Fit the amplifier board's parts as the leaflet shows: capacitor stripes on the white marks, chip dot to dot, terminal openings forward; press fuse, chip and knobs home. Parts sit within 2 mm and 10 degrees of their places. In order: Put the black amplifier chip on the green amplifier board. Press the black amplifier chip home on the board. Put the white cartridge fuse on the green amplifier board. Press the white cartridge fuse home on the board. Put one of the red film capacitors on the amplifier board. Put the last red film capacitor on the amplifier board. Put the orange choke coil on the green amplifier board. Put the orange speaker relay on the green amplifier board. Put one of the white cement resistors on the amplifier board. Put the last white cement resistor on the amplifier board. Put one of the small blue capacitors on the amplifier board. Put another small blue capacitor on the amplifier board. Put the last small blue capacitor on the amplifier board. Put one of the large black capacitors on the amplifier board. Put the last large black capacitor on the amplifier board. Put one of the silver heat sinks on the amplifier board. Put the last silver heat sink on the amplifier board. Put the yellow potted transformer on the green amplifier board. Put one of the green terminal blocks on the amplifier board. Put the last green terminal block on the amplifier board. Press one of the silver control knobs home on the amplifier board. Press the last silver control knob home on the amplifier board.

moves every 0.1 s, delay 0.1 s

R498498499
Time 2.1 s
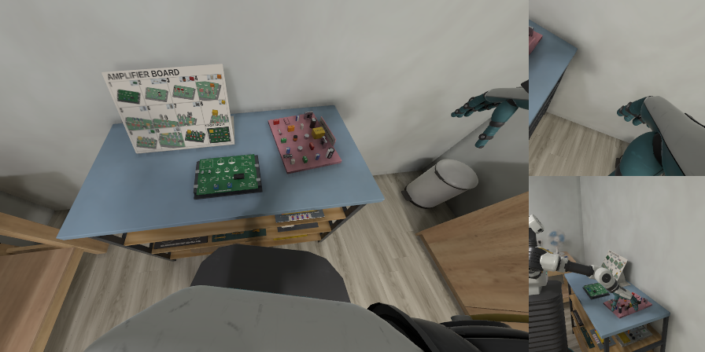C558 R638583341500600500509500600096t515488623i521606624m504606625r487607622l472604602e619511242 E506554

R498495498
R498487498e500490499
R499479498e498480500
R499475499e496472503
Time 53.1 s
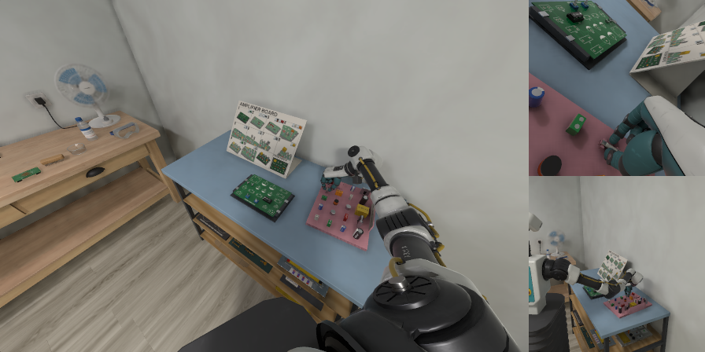C543 R577651391499600500412499548000t515535624i516556626m506544573r490540565l479539559e587596304 E474541

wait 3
R500500498r500501499
R500497498
R500496498
R500494498
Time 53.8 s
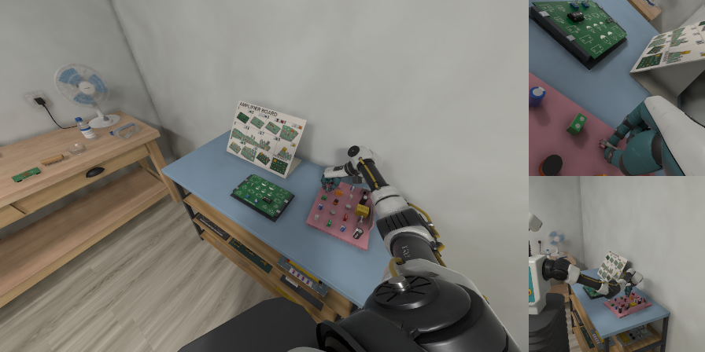C543 R577651391500600500412500548000t515536625i516555626m506544573r490541564l479539558e588596303 E474541

R499493498
R499491498
R499490498
R500489498
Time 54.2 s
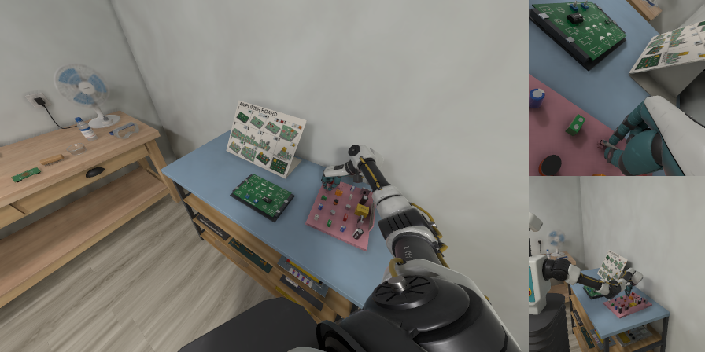C543 R577649391500600500412500548000t515536625i516555626m506544573r490541564l479539558e588595303 E474541

hold
R499496499
hold
hold
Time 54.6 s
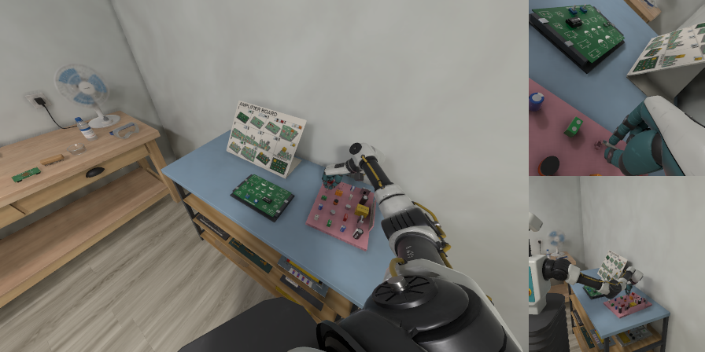C543 R577647391500600500412500548000t515536625i516555626m506544573r490541564l479539558e589595302 E474541

hold
R495491498500501500500
R487484499500503500500
R472482501500512500500
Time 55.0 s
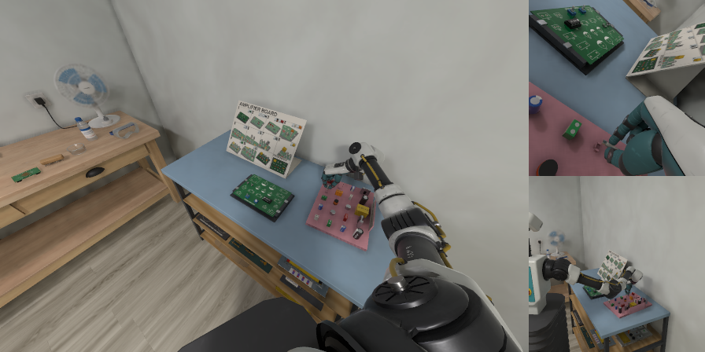C543 R576646391500600500413500549000t515536625i516555626m506544573r490541564l479539558e589594302 E474541

R458486502500522500500
R446491502500529500500
R443494503501531500500
R442496504501531500500
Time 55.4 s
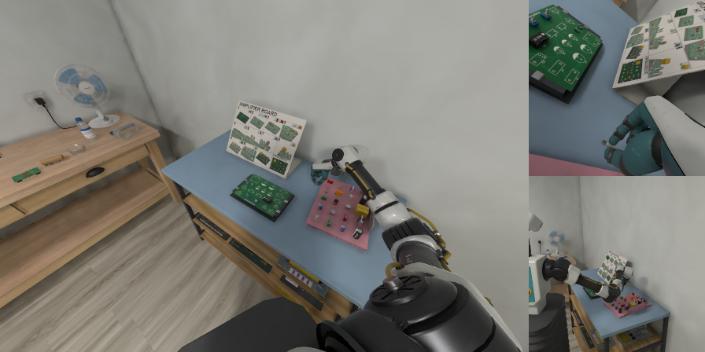C543 R560641392500600500431500572000t515536625i516555626m506543573r490541564l479539558e590599298 E474541

R442497505500532500500
R442498505500532500500
R443498504500532500500
R443499504500533500500
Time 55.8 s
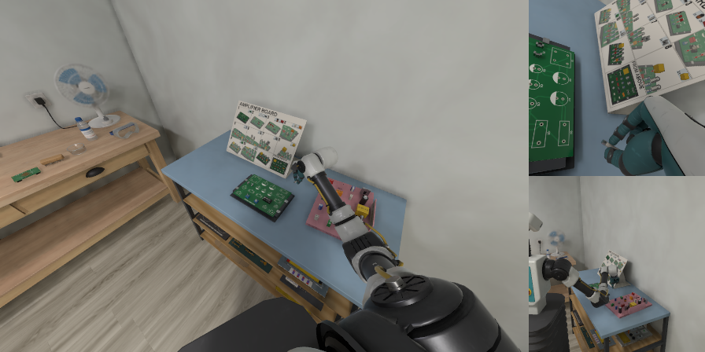C543 R538641394499600500467500594000t515536625i516555626m506543573r490541564l479539558e570615297 E474541

R443499504500533499500
R442499504500532499500
R441499503500532499500
R442499503500532499500
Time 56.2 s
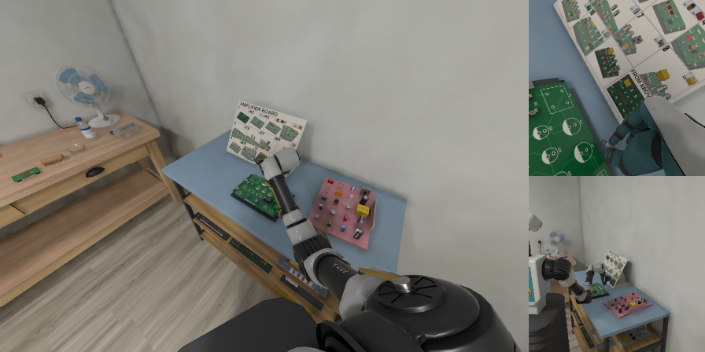C543 R516641396499600500510500600000t515536625i516555626m506543573r490541564l479539558e537621298 E474541

R442500503499532499500
R444502503500529499500
R449505503500525499500
R465509501500516499500
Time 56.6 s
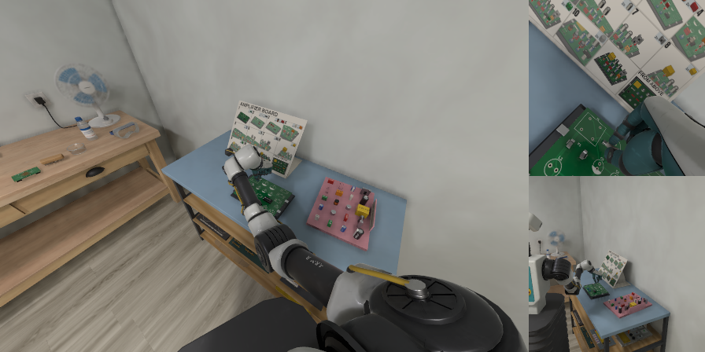C543 R495641398499600500549500587000t515536625i516555626m506543573r490541564l479539558e511612301 E474541

R482511501
R495510499
R498505499
hold
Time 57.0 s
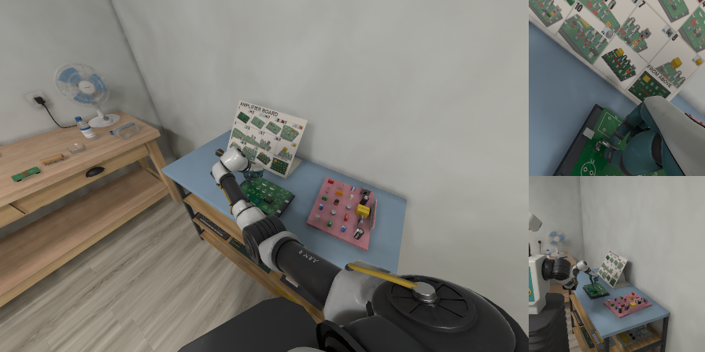C543 R488646398500600500557500582000t515536625i516555626m506543573r490541564l479539558e504605303 E474541

hold
R499498499
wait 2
R500499498
R500500498500501500500
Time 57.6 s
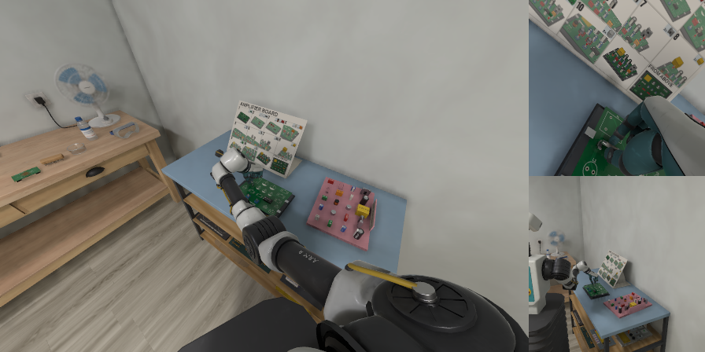C543 R487646398500600500557500582000t515536625i516555626m506543573r490541564l479539558e503605303 E474541

R500501498
R500501499
R500501499
R500501498
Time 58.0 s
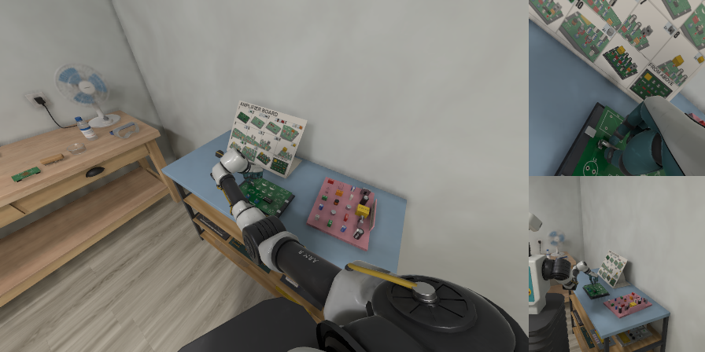C543 R487647398500600500558500582000t515536625i516555626m506543573r490541564l479539558e503605303 E474541

R500501498
hold
R500500499
hold
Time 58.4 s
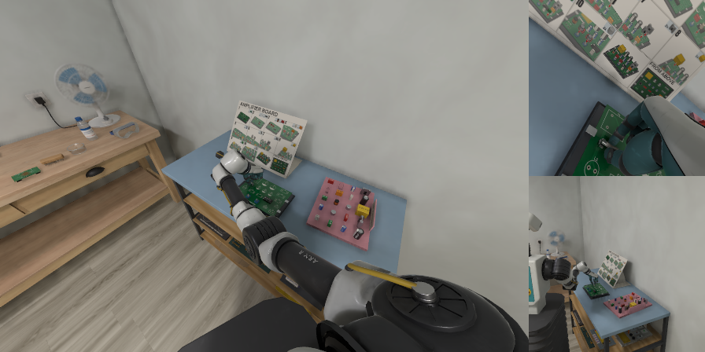C543 R488648398500600500558500582000t515536625i516554626m506543573r490541564l479539558e504605303 E474541

hold
hold
Rt500501500i500499500
Rt500501500i500499500
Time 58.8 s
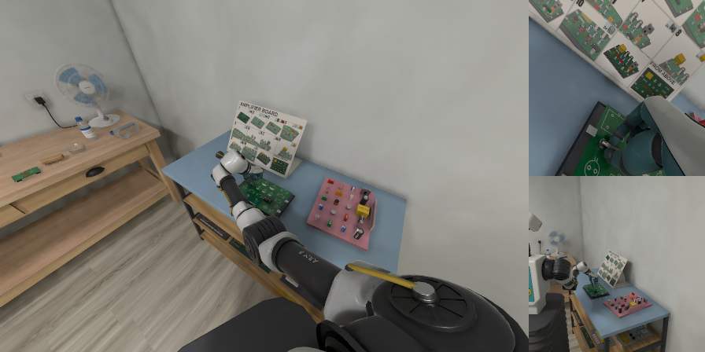C543 R488648398500600500558500582000t515535625i516554626m506543573r490541564l479539558e504605303 E474541

Rt500498500i500502500
Rt500496500i499505500
Rt500495500
Rt500497500i499505500
Rt500500499m500500501r500500501l500500501
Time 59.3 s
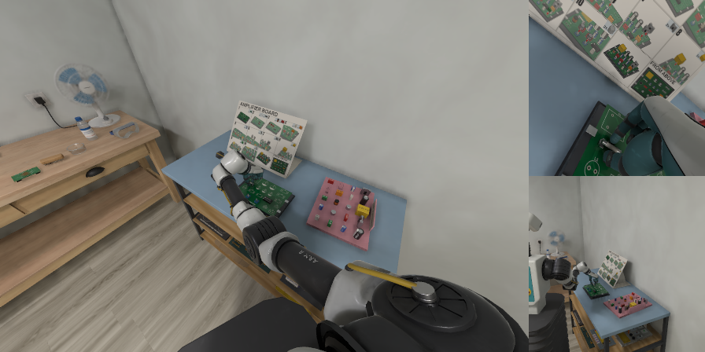C543 R488648398500600499558500582005t515531625i516558626m506544573r490541564l479539558e504605303 E474541

Ri500502500
R499497499t500502500m500500501r500500501
Rt500501500r500500501
R499494498
R499490498
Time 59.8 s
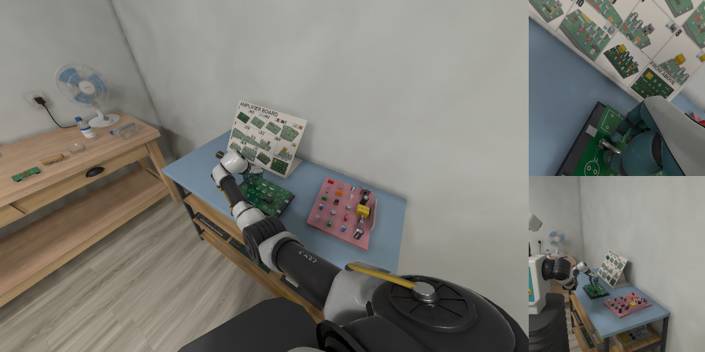C543 R487648398500600500558500582005t515532625i516561626m506544574r490541565l478539559e504605303 E474541

R499489498501500500500
hold
R500497498
hold
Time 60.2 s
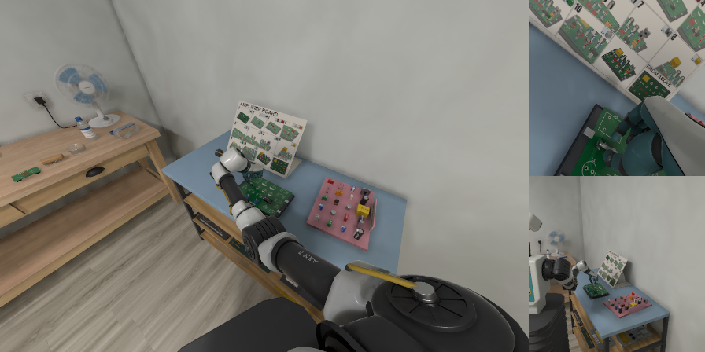C543 R487645398500600500558500582005t515533624i516561626m506544574r490541566l478539559e503605303 E474541

hold
Rt500505500i501495500
hold
Rt500505500i501494500
Rt500505500i500494500
Rt500504500i500495500
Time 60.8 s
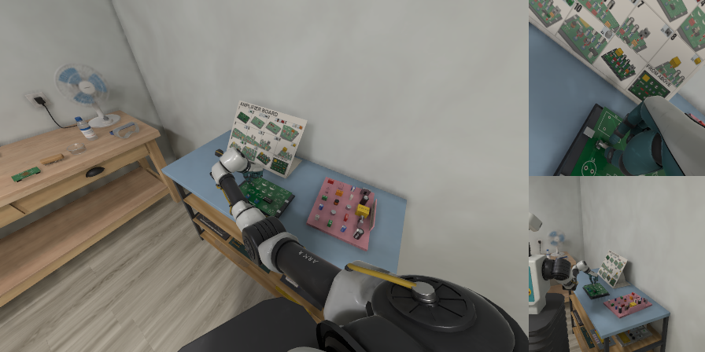C543 R487645398500600500558500582000t515537624i517556626m506544574r490541566l478539559e503605303 E474541

Rt500505500
R500500499t500504499i501494498
R500503499t500506498i501494498m500500498r500500498l500500498
R499506499t500505498i501496499m500500497r500500497
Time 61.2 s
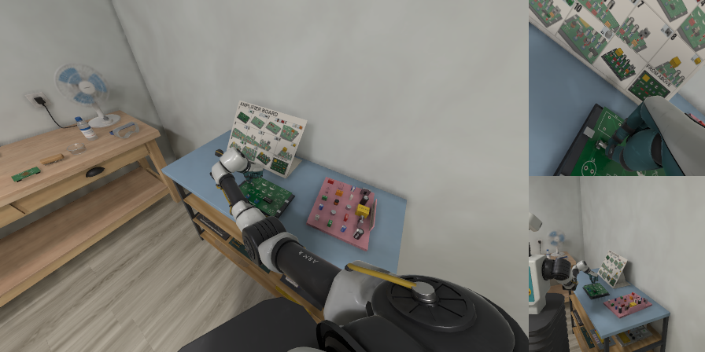C543 R487646398500600500558500582000t515540625i517551626m506544574r490541566l478539559e503605303 E474541

R499507498t500508498i501494498m500500498r500500498
R499508498t501511497i502491497m500500498r500500499l501500499
R500510498m500500498r500500498l501501498
R500512498t501510497i501491497m500500498
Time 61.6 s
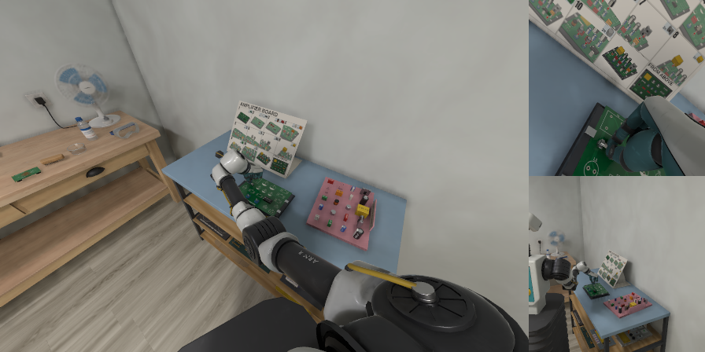C543 R487647398500600501558499582000t515540625i517550625m506544571r490541563l478539557e503605303 E474541

R500512498m500500498r500501498
R500513498
hold
hold
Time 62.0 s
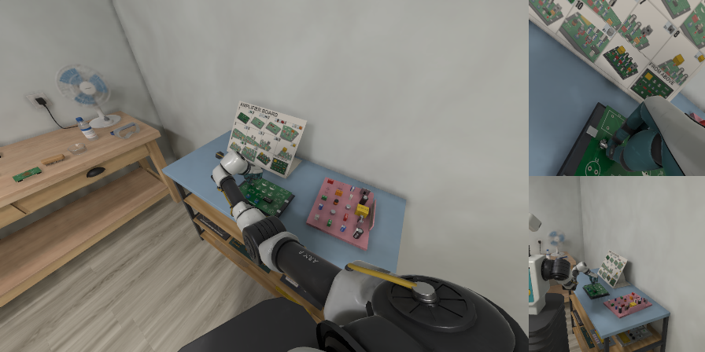C543 R487648399500600502558499582000t514540625i517549625m506544569r490541561l479540555e504605304 E474541

R500506498
R501498497t502506498i501497499m500500501r500500501
R504490498t501496499i499509501m500500504r500499503l500499502
R510482499t501490499i498515501m500500506r500498504l500499504
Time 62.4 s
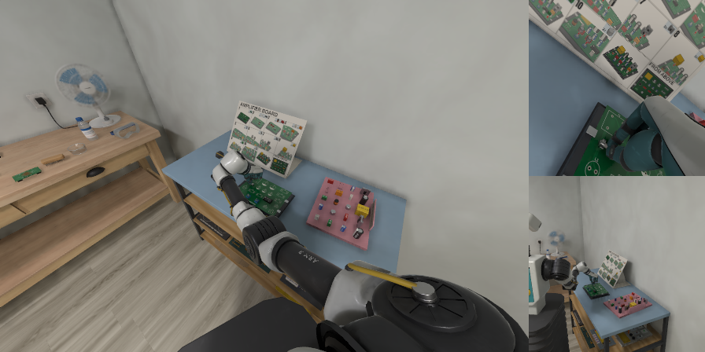C543 R487648399500600501558500582000t514540625i517549625m506544569r490541561l479540555e504605304 E474541

R527478500500499500500t501490500i498516501l500499503
R545480500500498500500i498508500r500500502
R560487501500498500500l500500501
R566491503500497500500i500500499
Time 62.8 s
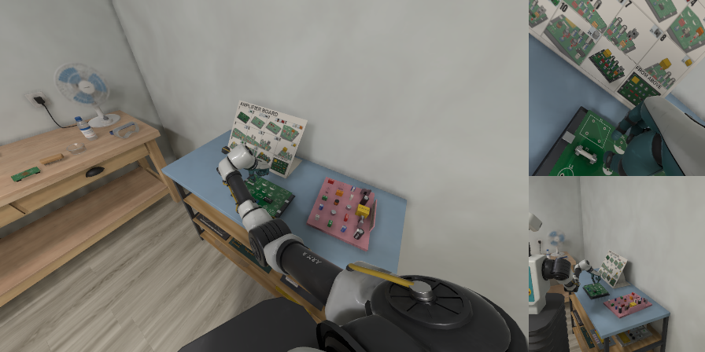C543 R497642398500600500557500582009t515530624i515564626m506544574r490540565l479539559e509609303 E474541

R570496503500497500500
R572498503500497499500i500501500
R573498503500497499500
R574497503500497500500
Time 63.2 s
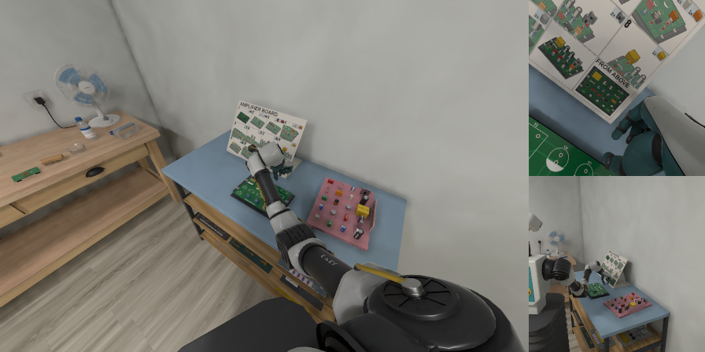C543 R523640400500600500554500584010t515529625i515564625m506544575r490540566l479539560e528615304 E474541

R574497503500497500500
R574498503500497500500
R571498503500497500500
R569498503
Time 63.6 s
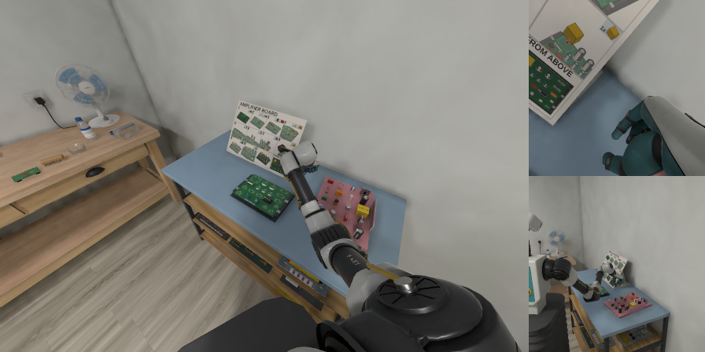C543 R552640402500600500550500587010t515529625i515564625m506544575r490540566l479539560e552615304 E474541

R564500502501498500500
R557502502501498500500
R543504501
R528506500
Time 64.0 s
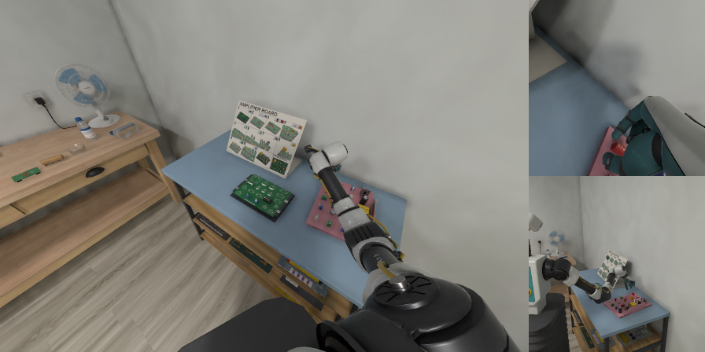C543 R577641403500600500547500588010t515529625i515564625m506544575r490540566l479539560e572609302 E474541

R513505499
hold
R500498499
hold
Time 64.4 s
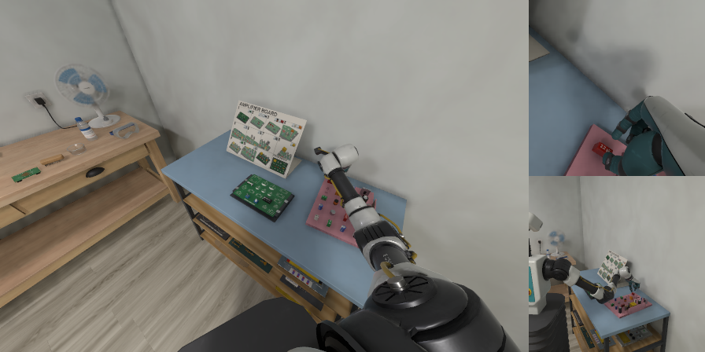C543 R585643404499600500547500588010t515529625i515564625m506544575r490540566l479539560e576607301 E474541

hold
R500502499
R499506498
R499510498
R499511498500501500500
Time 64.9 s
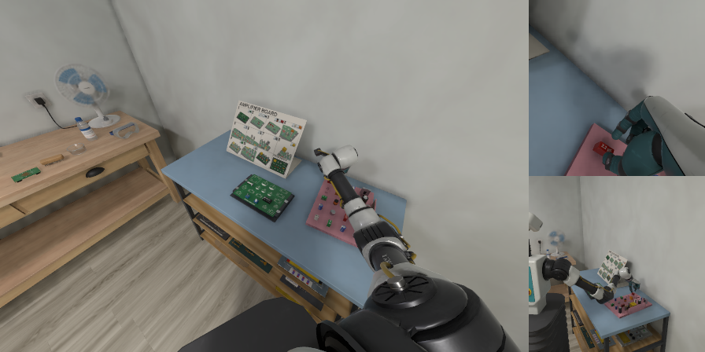C543 R585645404500600500547500588010t515529625i515564625m506544575r490540566l479539560e576608301 E474541

R499510498
R499508498
R500504498500500499500
R500501499
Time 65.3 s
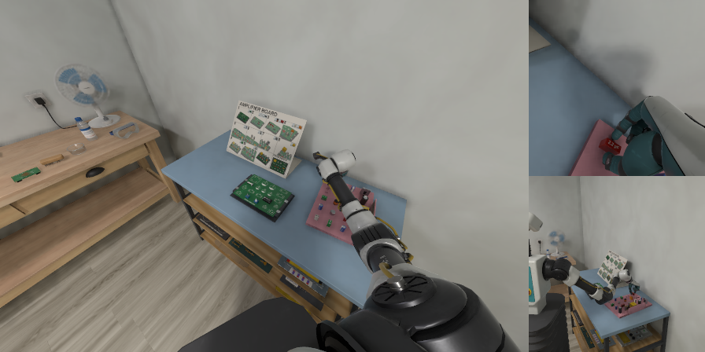C543 R585649404500600500548500588010t515529625i515564625m506544575r490540566l479539560e575609301 E474541

hold
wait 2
Rt500506500i501495500
hold
Rt500506500i501495500
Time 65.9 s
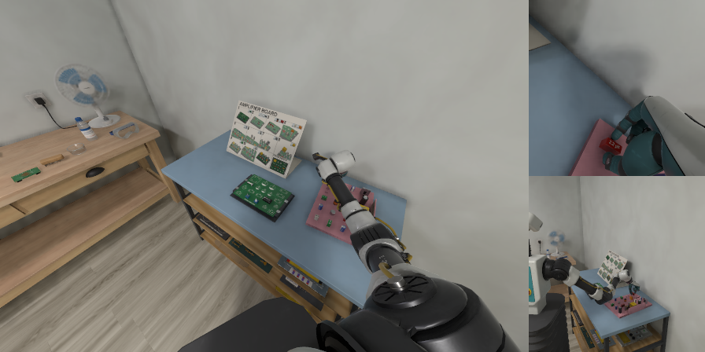C543 R585650404500600500548500588008t515530625i515563626m506544575r490540566l479539560e574609301 E474541

Rt500505500i500495500
Rt500505500i500495500
Rt500503499i500497499
Rt500509497i501493497m500500498r500500499l500500499
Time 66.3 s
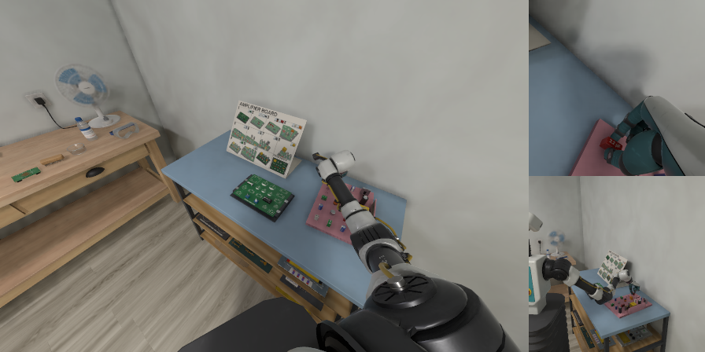C543 R585650404500600500548500588001t515535625i516559626m506544575r490540566l479539560e574609301 E474541

Rt501514495i502488495m500500497r500500497l501500497
R498493498t501515495i502486495m500500497
R496484497i503485495m500500497r500500497l501501497
R487475494500499500500t502515495m500500497r500500497l501500498
